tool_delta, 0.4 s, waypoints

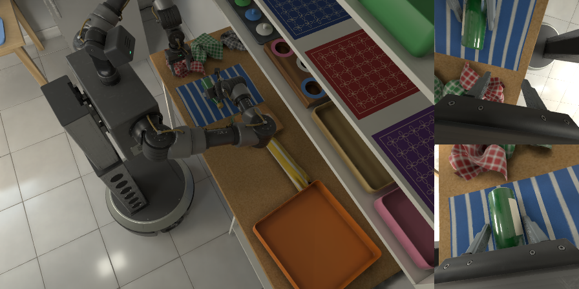R 8 1305 924, -25 82 51, 90 0 44, 69. L -139 1215 980, 6 99 -13, -89 0 -45, 66. Base. Camera 2175, 2 90 44, 100 -2 0

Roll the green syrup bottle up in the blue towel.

R508500486500500500500 L504502507500498500495 B500500500
